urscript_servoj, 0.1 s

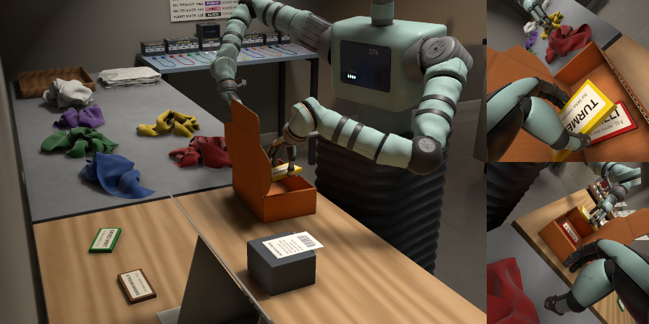R joints 118 107 -148 125 -51 32 86, 321 -327 142, 9 2 -100, 26 97 4, 50, tips 13 8 104, 18 71 105, 3 71 105. L joints 49 30 -44 105 93 -87 -2, 417 1 119, 7 0 -100, 0 100 0, 51, tips 13 -8 105, 18 -71 105, 3 -71 105. Torso joints 280. Base. Camera 1346 1019 686, -57 -73 -37, -78 62 -2
servoj([2.0536, 1.8673, -2.5816, 2.1856, -0.8884, 0.5545, 1.4967]) # right
rq_move(95) # right
set_thumb([0.013, 0.008, 0.104]) # right
set_index([0.018, 0.071, 0.105]) # right
set_middle([0.003, 0.071, 0.105]) # right
servoj([0.8508, 0.5305, -0.7745, 1.8319, 1.6214, -1.5127, -0.0292]) # left
rq_move(95) # left
set_thumb([0.013, -0.008, 0.105]) # left
set_index([0.018, -0.071, 0.105]) # left
set_middle([0.003, -0.071, 0.105]) # left
set_torso([0.280])
set_base([0.000, 0.000, 0.0000])

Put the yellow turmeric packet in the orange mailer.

servoj([2.0552, 1.8703, -2.5815, 2.1862, -0.8912, 0.5572, 1.4973]) # right
set_index([0.018, 0.070, 0.105]) # right
servoj([0.9374, 0.3763, -0.8374, 1.6938, 1.6891, -1.5489, -0.1687]) # left
rq_move(141) # left
set_thumb([0.014, -0.023, 0.104]) # left
set_index([0.017, -0.061, 0.105]) # left
set_middle([0.003, -0.066, 0.105]) # left
set_base([0.000, 0.000, -0.0001])
